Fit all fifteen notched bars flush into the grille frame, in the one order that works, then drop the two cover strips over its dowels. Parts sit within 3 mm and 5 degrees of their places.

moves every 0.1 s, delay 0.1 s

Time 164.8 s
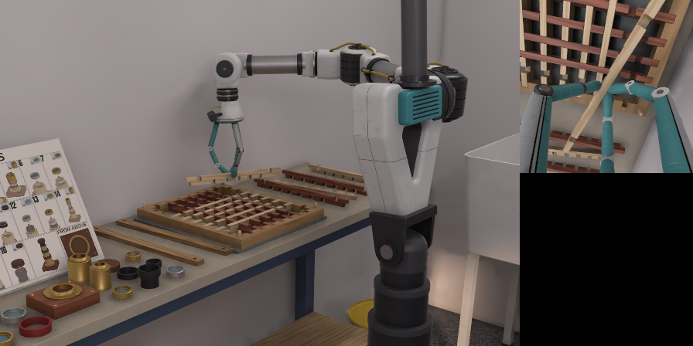C515 R471647794504600495442506581007t500485699i505506697m495505698e555572799

R456517463501480501500
R469518473501486501500
R483514485500492500500
R493508492
Ri495492497m506491496
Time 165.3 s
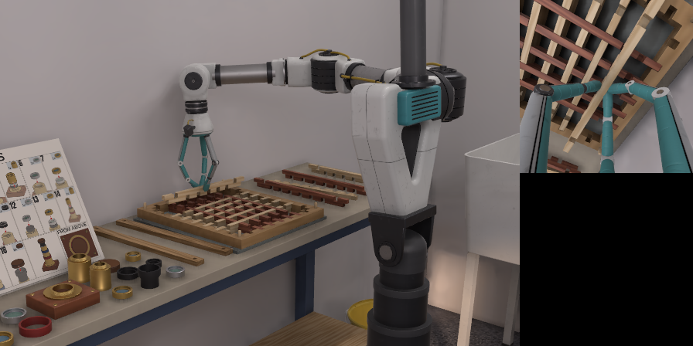C515 R456653782505600497425506566007t500485699i505506697m495505698e542576791

hold
hold
R499502499501500499500
R499506499502501498500
R499510499
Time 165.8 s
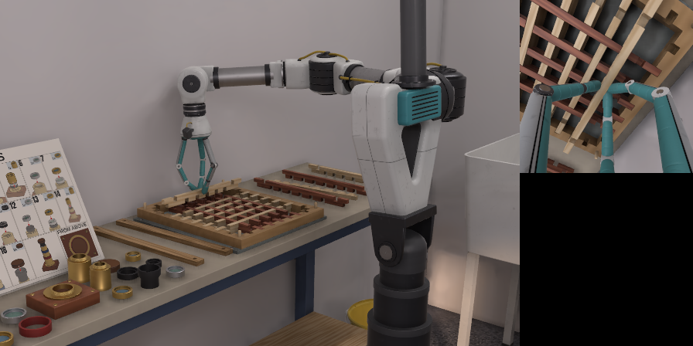C515 R456654782506600497425506565007t500485699i506505697m495505697e541576790

R499512499
R500511499i494493497m505491497
R500510499
R500508498
R500507498
